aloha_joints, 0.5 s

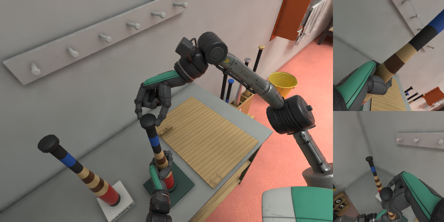R joints 135 16 -65 57 -70 80 -132, 540 60 494, -25 62 -74, 93 36 -1, 23, tips 15 21 124, 15 74 125, 7 43 72, -10 40 64, -21 39 58. L joints 54 51 -40 129 32 -33 120, 545 15 220, 21 -97 -11, -98 -21 -1, 0, tips 18 -52 118, 22 -60 122, 5 -41 108, -12 -88 122, -39 -108 100. Torso joints 143. Base. Camera 265 175 839, 57 -35 -75, -63 -77 -11
[0.948, 0.898, -0.693, 2.259, 0.565, -0.582, 2.099, 0.00, 0.018, -0.052, 0.118, 0.022, -0.060, 0.122, 0.005, -0.041, 0.108, -0.012, -0.088, 0.122, -0.039, -0.108, 0.100, 2.363, 0.285, -1.129, 0.999, -1.223, 1.404, -2.298, 0.24, 0.015, 0.021, 0.124, 0.015, 0.074, 0.125, 0.007, 0.043, 0.072, -0.010, 0.040, 0.064, -0.021, 0.039, 0.058, 0.143, 0.000, 0.000, 0.000]

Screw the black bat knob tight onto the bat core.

[0.939, 0.897, -0.689, 2.256, 0.564, -0.574, 2.107, 0.00, 0.019, -0.071, 0.108, 0.021, -0.048, 0.117, 0.005, -0.037, 0.105, -0.012, -0.087, 0.122, -0.039, -0.108, 0.100, 2.682, 0.264, -1.470, 1.318, -1.603, 1.524, -1.196, 0.08, 0.017, 0.042, 0.119, 0.018, 0.051, 0.120, 0.007, 0.043, 0.067, -0.010, 0.040, 0.059, -0.021, 0.039, 0.053, 0.142, 0.000, 0.000, 0.000]
